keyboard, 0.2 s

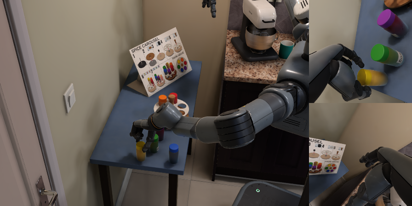R 239 637 1576, 0 100 0, -16 0 99, 96, tips 17 -13 122, 29 106 123, 6 107 125, -18 107 121. L -65 981 1081, -31 93 -21, 54 -1 -84, 30, tips 17 -15 123, 26 -78 125, 6 -44 74, -13 -40 67. Camera 1059, -1 59 81, 100 1 0

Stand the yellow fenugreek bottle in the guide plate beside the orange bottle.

L> x5 thumb 0 -5 0 index 0 5 0
